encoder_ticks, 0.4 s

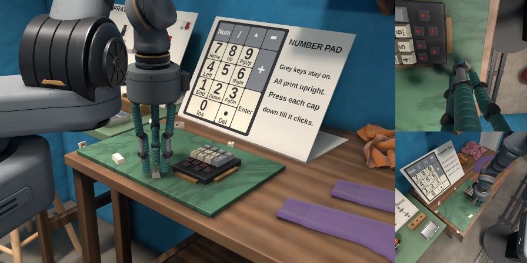R joints 47 -57 25 137 -4 20 65, 421 -66 816, 0 0 -100, -87 -49 0, 27. Torso joints 702. Camera -237 -482 1197, 83 41 -37, 44 -90 1
2579,1396,2338,3609,1998,2277,2793,27,702

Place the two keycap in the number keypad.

2579,1395,2345,3610,2000,2267,2796,14,702
